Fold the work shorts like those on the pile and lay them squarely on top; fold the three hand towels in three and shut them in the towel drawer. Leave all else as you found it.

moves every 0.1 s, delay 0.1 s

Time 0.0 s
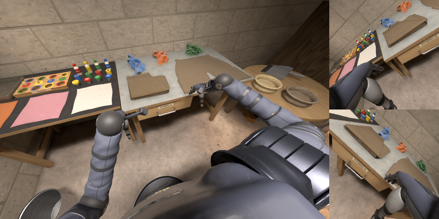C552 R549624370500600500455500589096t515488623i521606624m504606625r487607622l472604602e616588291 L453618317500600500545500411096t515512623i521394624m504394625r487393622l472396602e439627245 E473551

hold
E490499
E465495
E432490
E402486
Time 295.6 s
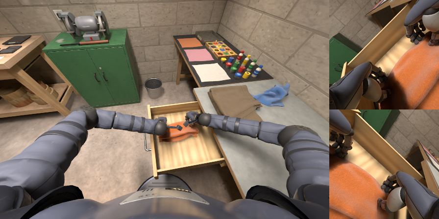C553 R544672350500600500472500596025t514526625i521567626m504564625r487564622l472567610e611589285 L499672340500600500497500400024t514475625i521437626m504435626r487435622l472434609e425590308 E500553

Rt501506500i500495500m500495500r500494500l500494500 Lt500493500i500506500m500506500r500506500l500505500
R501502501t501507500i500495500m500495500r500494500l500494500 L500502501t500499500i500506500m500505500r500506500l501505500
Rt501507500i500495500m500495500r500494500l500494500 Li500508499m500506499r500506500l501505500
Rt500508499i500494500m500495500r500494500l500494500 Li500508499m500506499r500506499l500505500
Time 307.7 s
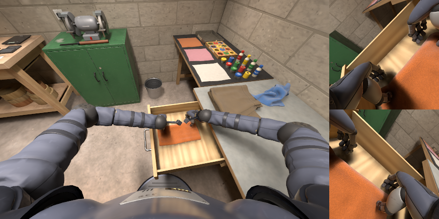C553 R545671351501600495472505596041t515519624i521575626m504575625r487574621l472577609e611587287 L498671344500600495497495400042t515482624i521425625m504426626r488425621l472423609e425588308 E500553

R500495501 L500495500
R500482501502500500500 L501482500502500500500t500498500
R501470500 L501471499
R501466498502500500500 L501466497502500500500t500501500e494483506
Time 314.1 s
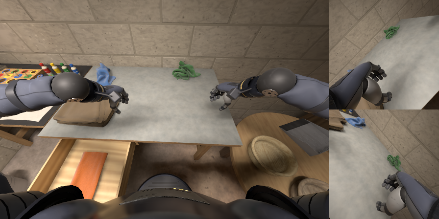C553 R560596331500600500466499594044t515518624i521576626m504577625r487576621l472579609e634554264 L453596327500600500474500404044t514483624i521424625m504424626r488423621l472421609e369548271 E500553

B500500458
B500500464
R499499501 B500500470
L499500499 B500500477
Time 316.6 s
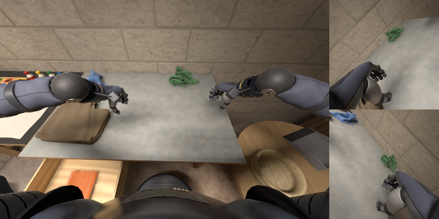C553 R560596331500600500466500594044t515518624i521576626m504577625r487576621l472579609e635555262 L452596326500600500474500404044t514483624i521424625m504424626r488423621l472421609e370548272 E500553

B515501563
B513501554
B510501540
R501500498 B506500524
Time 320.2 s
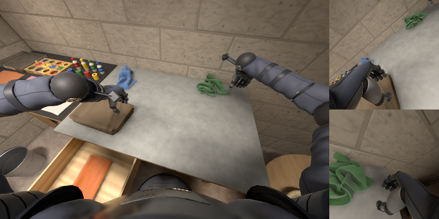C553 R606613380499600500583501556040t515519624i521575626m504575625r487576621l472577609e618562290 L453596327500600500474500404044t514483624i521424625m504424626r488423621l472421609e370548273 E500553

R511514518501513499500
R508510513501510499500
R504505506
hold
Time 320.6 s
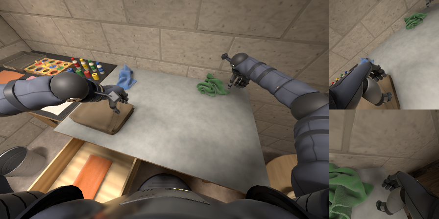C553 R610618387500600500592500540040t515519624i521575626m504575625r487576621l472577609e610564298 L453596327500600500474500404044t514483624i521424625m504424626r488423621l472421609e370548273 E500553

R501499500500500500500
hold
hold
R500509507i500499500r500497500l500498500
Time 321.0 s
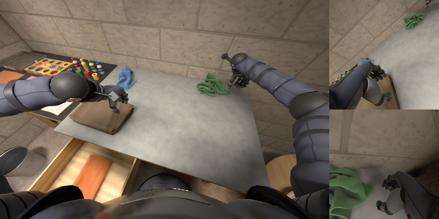C553 R611618387500600500592500540040t515519624i521575626m504575625r487576621l472577609e609564299 L453596327500600500474500404044t514483624i521424625m504424626r488423621l472421609e370548273 E500553

R500517513500499500500t500505500i500497500m500499500
R500521514t500502500m500498500
R500521512501499500500t500505499i500497499
R499522509t500499500i501500500
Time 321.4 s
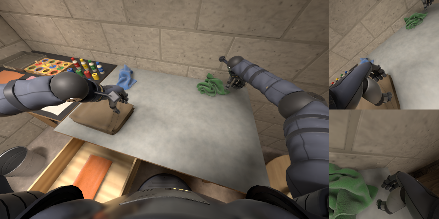C553 R611625392500600499591500541036t515522624i521572626m504573625r487573621l472575609e604567302 L453596327500600500474500404044t514483624i521424625m504424626r488423621l472421609e370548273 E500553

R499522507
R498523505i500501500e487507506
R498522504
R499514502
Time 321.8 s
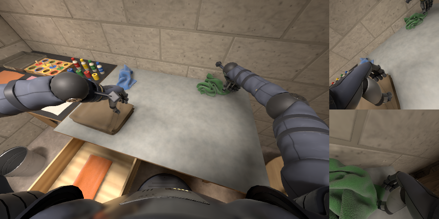C553 R610635395500600500591500541036t515521624i521572625m504573625r487573621l472575609e598571305 L453596327500600500474500404044t514483624i521424625m504424626r488423621l472421609e370548273 E500553

R500505500
hold
hold
hold
R500501500
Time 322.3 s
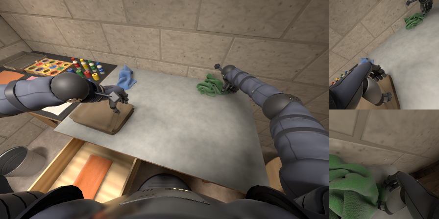C553 R610638395500600500591500541036t515521624i521572625m504573625r487573621l472575609e596573305 L453596327500600500474500404044t514483624i521424625m504424626r488423621l472421609e370548273 E500553

R500502500
hold
hold
R500502500m500499500
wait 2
Rt500504500i500497500m500496500r500496500l500496500
R500502500i500496500m500495500l500495500
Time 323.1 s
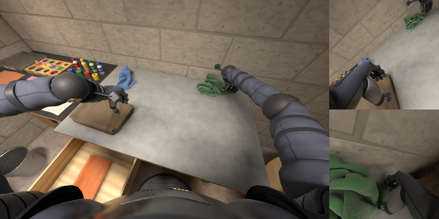C553 R610638395500600501591500541035t515522624i521572625m504572625r487572621l472575609e596573305 L453596327500600500474500404044t514483624i521424625m504424626r488423621l472421609e370548273 E500553

R500503500t500504500i500496500r500496500l500495500
Rt500504500i500496500m500495500r500496500l500495500
Rt500504500i500496500m500495500r500496500l500495500
Rt500504500i500496500r500496500l500494500
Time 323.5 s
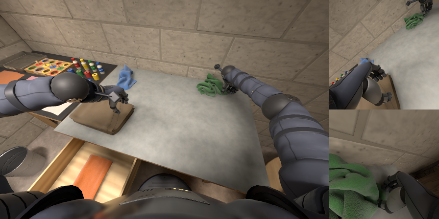C553 R610638395500600501591500541026t515525624i521567625m504566625r487567621l472568609e596573305 L453596327500600500474500404044t514483624i521424625m504424626r488423621l472421609e370548273 E500553

R500503500t500505500i500496500m500495500r500496500l501494500
Rt500505500i500496500m500495500r500496500l501494500
Rt500506500i500496500m500495500r500496500l500494500
Rt500506500i500496500m500495500r500496500l500494500
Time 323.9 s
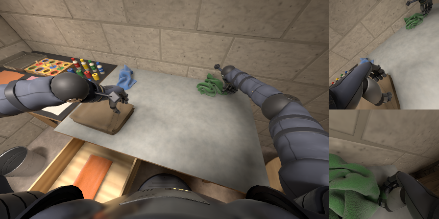C553 R610638395500600501591500541019t515528625i521562625m504562625r487562621l473561609e596573306 L453596327500600500474500404044t514483624i521424625m504424626r488423621l472421609e370548273 E500553

Rt500506500i500496500m500495500r500496500l500494500
Rt500507499i500496500m500495500r500496500l500494500
Rt500508499i500495500m500494500r500496500l500494500
Rt500508499i500495500m500494500r500495500
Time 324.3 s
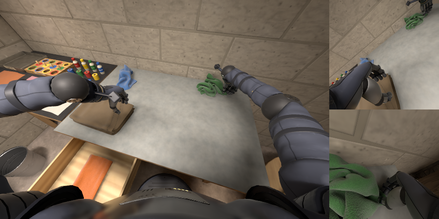C553 R610638395500600501591500541010t515533625i521558625m504557626r487557621l472554610e596573306 L453596327500600500474500404044t514483624i521424625m504424626r488423621l472421609e370548273 E500553

Rt500503499i500494499m500493499r500495500
R500504499i500493499m500493499r500495500
Ri500493499m500498499r500495500
Ri500494499l500499500
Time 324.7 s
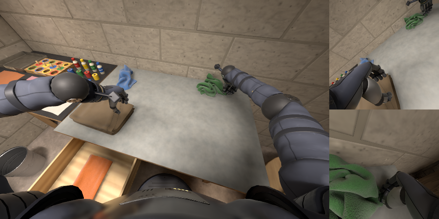C553 R610638395500600501591500541004t515534625i521554626m503552626r487551621l472550610e596573305 L453596327500600500474500404044t514483624i521424625m504424626r488423621l472421609e370548273 E500553

Rt501510497m501496498
Rt502523492i499490495m501492497
Rt504533485i498484492m501489495
R500504500t504535483i498482490m501489494
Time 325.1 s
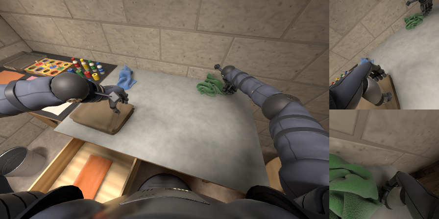C553 R610638395500600501591500541000t515535625i521551626m504550626r487548621l472549610e596573305 L453596327500600500474500404044t514483624i521424625m504424626r488423621l472421609e370548273 E500553

Ri497482491
Rm501490495
Rt505532484
R500504499
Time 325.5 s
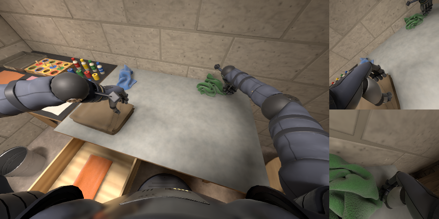C553 R610638396500600501591500541000t514538624i521552625m503550625r487548621l472549610e596573306 L453596327500600500474500404044t514483624i521424625m504424626r488423621l472421609e370548273 E500553

Rt506532484i499481491m502490495
hold
hold
R500496499499499500500t506533484i499480491m503490495 L499499501t501497500i500501500m500501500r500503500l500503500
R500486498 L496498503t501491499i500504500m500503499
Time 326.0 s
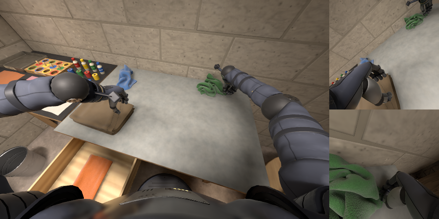C553 R610638395500600501591500542000t513538624i520552626m502549625r487548621l472549610e596573306 L453596327500600500474500404044t514482624i521424625m504424626r488423621l472421609e370548273 E500553

R499474499499498500500m503489495 L494496504500499500500t501497500i500501500m500501500
R498465498500497500500 L493495504500498500500t500493499i500504500m500503500
R496460497500495500500i497480491 L493494503500498499500t500503500i500501500m500501500
R495459496500494499500t505533484 L494493503499498498500
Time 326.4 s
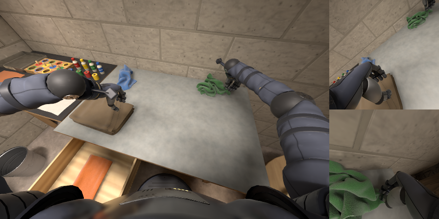C553 R609626394500600500589500545000t514539624i522551626m502549626r487548621l472549610e600569304 L450595328500600500475500403033t515475624i521427625m504427625r488426621l472424609e369548271 E500553

R492460494501491499500m503489494 L496492503499497496500i500499500
R489461492501489498500t505534483e519481489 L497492504499497493500
R486461490502488498500 L497492503499497492500
R483461489502488498500 L497491503499496492500
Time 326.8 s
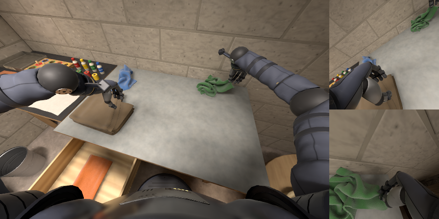C553 R605609392503600502582497557000t516539624i523551626m507550626r487548621l472549610e608562300 L448591330508600499479500402038t515480624i521427625m504427625r488426621l472424609e368548268 E500553

R481463487502488498500 L497491503499496493500
R479464486501488498500 L498491503499497493500
R478464485501489499500 L498491503499497493500
R476464484502489499500 L498491503499496492500
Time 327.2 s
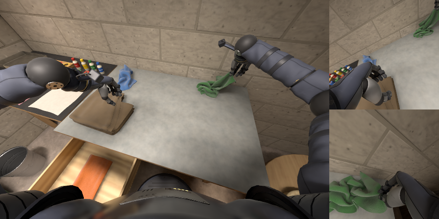C553 R596591385505600506569492572000t516539624i523551626m508549626r487548621l472549610e615555294 L448587331520598498485501401038t515480624i521427625m504427625r488426621l472424609e366548264 E500553

R476464483502488498500e508486493 L498492502499496492500
R476466483502488498500e506485493 L498492502498497492500
R476467484502488498500 L498492502499497493500
R477468484502488498500 L499493503499497493500
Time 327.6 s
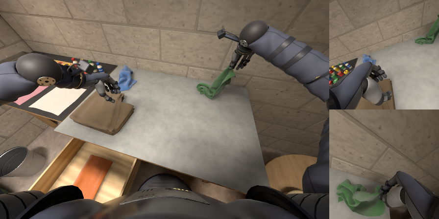C553 R587579379507599510557488581000t516539624i523551626m508549626r487548621l472549610e618551292 L448584332530595497489500401038t515480624i521427625m504427625r488426621l472424609e365548262 E500553

R477467484502489499500 L499493503499498493500
R477468484502490500500 L499493502499498493500
R476468484502490500500 L499493501500499494500
R476469483503490500500 L499494501500499494500
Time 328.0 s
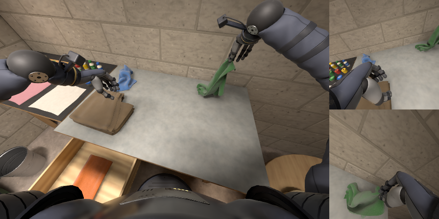C553 R577565373507599515543484589000t516539624i523552626m508549626r487548621l472549610e619547290 L448580333540592497493500400038t515480624i521427625m504427625r488426621l472424609e365549259 E500553

R476470483503490500500 L499494502500499494500
R476470482503491499500e498486500 L498494502500499494500
R475470482502491499500i496479490e496483501 L498493502500499494500
R474470482502490500500 L499494502500498494500
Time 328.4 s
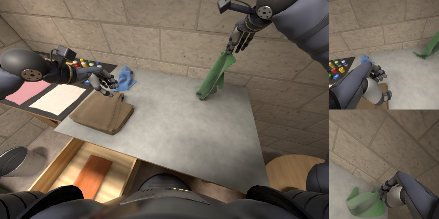C553 R566552365505598520531479593000t516539624i523552626m508549626r487548621l472549610e618542290 L447578334548588498494500400038t515480624i521427625m504427625r488426621l472424609e364549257 E500553

R473471481503490500500 L500494502500498494500
R474471481503490500500 L499494502500499494500
R474472481503490500500 L499494501500499494500
R473472480503490500500 L499495501499499493500
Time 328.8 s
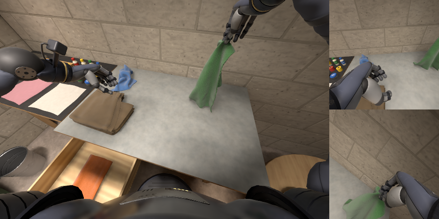C553 R553537357502597525515475596000t516539624i522552626m508549626r487548621l472549610e615534292 L447574335556583499496501400038t515480624i521427625m504427625r488426621l472424609e363550254 E500553

R471472480503490499500 L499495501499499493500
R471473480502490499500 L499495502500499494500
R471474480502490500500 L499495502500499494500
R471475479503491500500 L499495501500498494500
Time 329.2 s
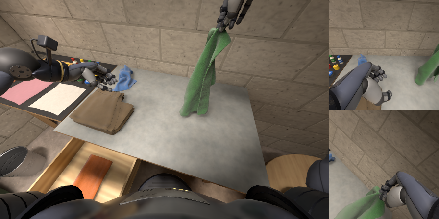C553 R542527349500596529502471596000t516539624i522553626m508549626r487548621l472549610e611529294 L447572336563578499498500400038t515480624i521427625m504427625r488426621l472424609e363550253 E500553

R473477480503491500500e487482503 L500495501500498494500
R475478481502491500500 L500496501500499495500
R479483485502493500500 L500497501500500496500
R485489489501495500500 L500498500500500497500
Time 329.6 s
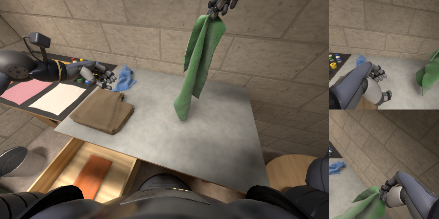C553 R531518341496595532490468594000t516539624i522553626m508549626r487548621l472549610e605522296 L447570336569572500500500400038t515480624i521427625m504427625r488426621l472424609e363550251 E500553

R492494494
R498498498500499500500
hold
hold
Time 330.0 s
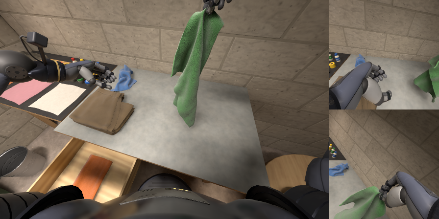C553 R528516339495594533487467593000t516539624i522553626m508549626r487548621l472549610e603520296 L447570336571571500500500400038t515480624i521427625m504427625r488426621l472424609e363550250 E500553

hold
hold
hold
R500499500 L500500500
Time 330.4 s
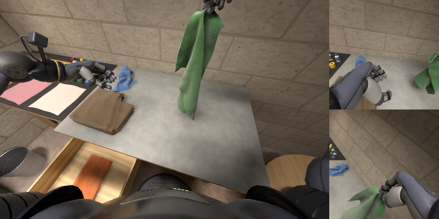C553 R528516339495594533487467593000t516539624i522553626m508549626r487548621l472549610e603520296 L447570336570571500500500400038t515480624i521427625m504427625r488426621l472424609e363550250 E500553

hold
hold
hold
hold
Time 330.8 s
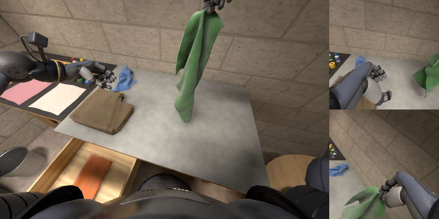C553 R528515339495594533487467593000t516539624i522553626m508549626r487548621l472549610e603520296 L447570336570571500500500400038t515480624i521427625m504427625r488426621l472424609e363550250 E500553

hold
hold
hold
hold
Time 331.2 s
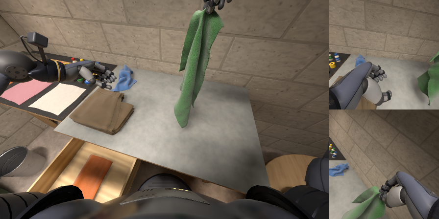C553 R528515339495594533487467593000t516539624i522553626m508549626r487548621l472549610e603520296 L447570336570571500500500400038t515480624i521427625m504427625r488426621l472424609e363550250 E500553

hold
hold
hold
hold
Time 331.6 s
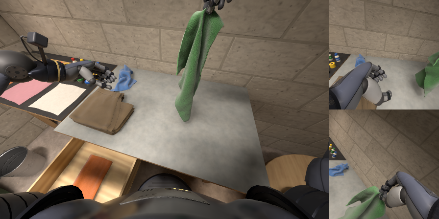C553 R528515339495594533487467593000t516539624i522553626m508549626r487548621l472549610e603520296 L447570336570571500500500400038t515480624i521427625m504427625r488426621l472424609e363550250 E500553

hold
hold
hold
hold
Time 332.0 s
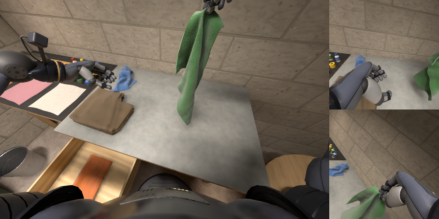C553 R528515339495594533487467593000t516539624i522553626m508549626r487548621l472549610e603520296 L447570336570571500500500400038t515480624i521427625m504427625r488426621l472424609e363550250 E500553

hold
hold
hold
hold
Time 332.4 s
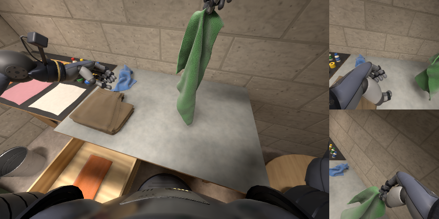C553 R528515339495594533487467593000t516539624i522553626m508549626r487548621l472549610e603520296 L447570336570571500500500400038t515480624i521427625m504427625r488426621l472424609e363550250 E500553

hold
hold
hold
hold
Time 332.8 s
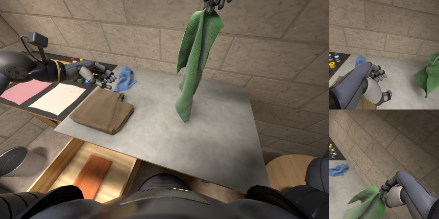C553 R528515339495594533487467593000t516539624i522553626m508549626r487548621l472549610e603520296 L447570336570571500500500400038t515480624i521427625m504427625r488426621l472424609e363550250 E500553

hold
hold
hold
hold
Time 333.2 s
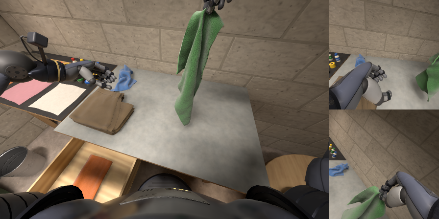C553 R528515339495594533487467593000t516539624i522553626m508549626r487548621l472549610e603520296 L447570336570571500500500400038t515480624i521427625m504427625r488426621l472424609e363550250 E500553

hold
hold
hold
hold
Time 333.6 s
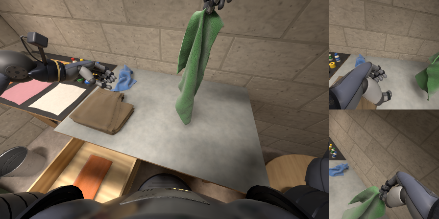C553 R528515339495594533487467593000t516539624i522553626m508549626r487548621l472549610e603520296 L447570336570571500500500400038t515480624i521427625m504427625r488426621l472424609e363550250 E500553

hold
hold
hold
hold
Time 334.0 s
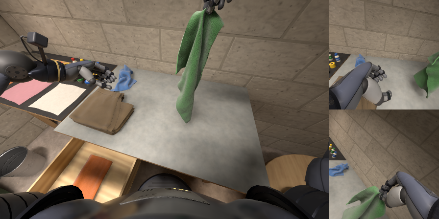C553 R528515339495594533487467593000t516539624i522553626m508549626r487548621l472549610e603520296 L447570336570571500500500400038t515480624i521427625m504427625r488426621l472424609e363550250 E500553

hold
hold
hold
hold
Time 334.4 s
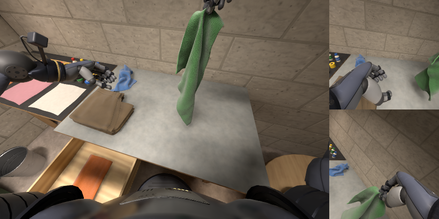C553 R528515339495594533487467593000t516539624i522553626m508549626r487548621l472549610e603520296 L447570336570571500500500400038t515480624i521427625m504427625r488426621l472424609e363550250 E500553

R500500500500502500500 L507497501500499499500
R500500500500503500500 L514495503500498498500
R500500500501505500500e497493498 L521492504500498497500
R500499500501507500500 L527490505500498497500
